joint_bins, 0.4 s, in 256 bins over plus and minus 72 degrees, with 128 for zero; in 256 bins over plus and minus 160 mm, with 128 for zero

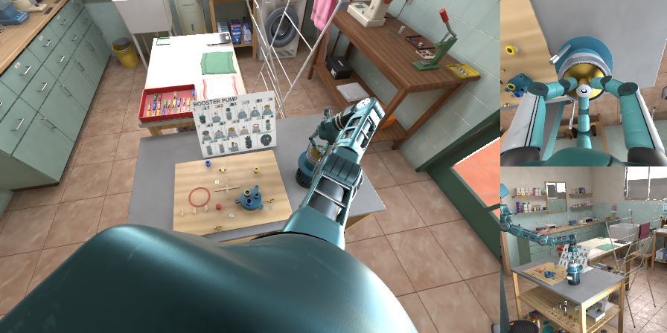R joints 0 59 39 41 -99 93, 650 70 245, 0 0 -100, 6 -100 0, 26, tips 0 -21 152, 18 11 152, -19 11 152. Torso joints 764. Base. Head 34 57. Camera 88 39 866, 45 31 -84, 56 -83 0

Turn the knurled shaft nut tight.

128 141 100 125 129 104 50 128 127 128 128 129 129 127 129 128 128 128 128 128 128 128
